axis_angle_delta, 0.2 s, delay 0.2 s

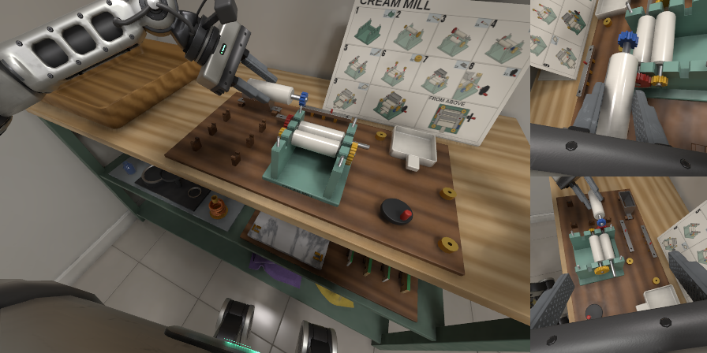R 420 -174 1146, 40 64 -66, 92 -31 26, 110. L 503 113 965, 29 -73 -62, -80 16 -57, 33. Base. Head 14 50. Camera 115 19 1166, 62 16 -77, 24 -97 0

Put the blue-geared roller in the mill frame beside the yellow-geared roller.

right position: 0.0 0.0 0.0
left position: -5.9 -7.1 1.0; rotation: -0.19 -0.98 -0.04 8.5; gripper: 2.3
base: 0.0 0.0 0.0
